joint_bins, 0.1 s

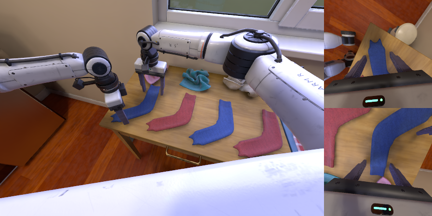R joints 88 4 -96 55 -88 84 -105, 561 -21 838, 0 0 -100, 39 92 0, 88. L joints 90 34 -98 104 88 -82 -7, 440 125 838, 0 0 -100, 97 22 0, 88. Torso joints 317. Base. Head -8 55. Camera 141 -10 1275, 57 -8 -82, -14 -99 0

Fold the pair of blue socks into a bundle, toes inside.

128 128 128 128 128 128 128 175 128 128 128 128 128 128 128 176 128 128 128 128 128 128
